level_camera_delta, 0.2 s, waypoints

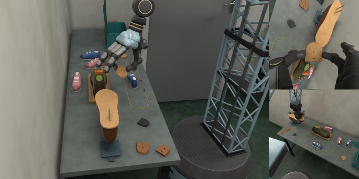R -38 556 980, -30 91 -28, -77 -40 -50, 48, tips 0 -37 159, 30 95 176, 0 34 161, -30 99 175. Camera 818, 2 56 83, 100 -4 0

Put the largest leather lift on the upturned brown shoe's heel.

R503506377484529455486t500507497i500501499m500489496
